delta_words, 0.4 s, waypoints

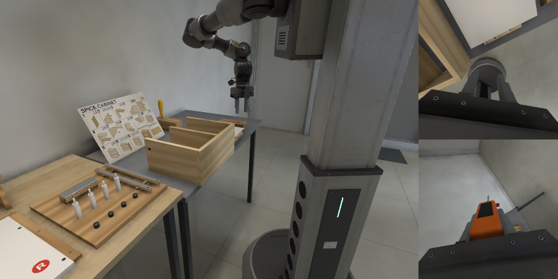R 761 57 1385, -35 58 74, 25 82 -52, 42. L 159 333 1118, 1 100 2, 92 -1 39, 40. Base. Camera 1279, -1 40 91, 100 3 0

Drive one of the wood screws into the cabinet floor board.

R left 1 up 1 tipaway 0 close 10 L left 94 down 14 near 36 tipnear 1 ccw 33 B500500500
